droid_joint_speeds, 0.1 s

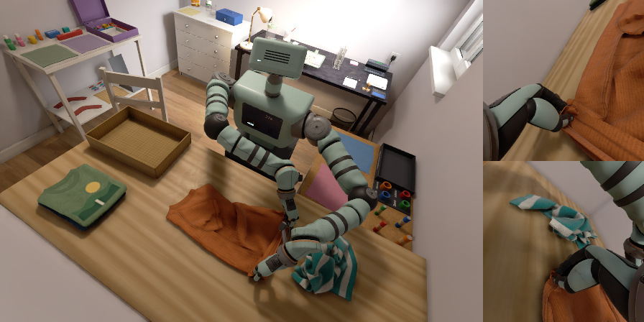R joints 113 -2 -85 74 85 -65 80, 398 284 25, 0 0 -100, 66 75 0, 0, tips 14 34 103, 18 46 104, 4 47 104. L joints 63 68 -46 89 97 -63 21, 619 280 27, 4 -4 -100, -88 48 -6, 0, tips 14 -36 103, 17 -48 105, 4 -47 104. Torso joints 205. Base. Camera 873 245 794, -62 -24 -75, -49 86 12

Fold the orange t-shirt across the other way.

[0.11, 0.01, -0.11, 0.00, 0.07, 0.13, 0.00, 0.98, -0.010, -0.095, 0.025, 0.004, 0.066, 0.015, -0.005, 0.045, 0.006, -0.04, 0.02, 0.05, -0.07, 0.18, 0.05, 0.07, 1.00, 0.000, 0.000, 0.000, 0.000, 0.000, 0.000, 0.000, 0.000, 0.000, -0.001, 0.000, 0.000, 0.00]
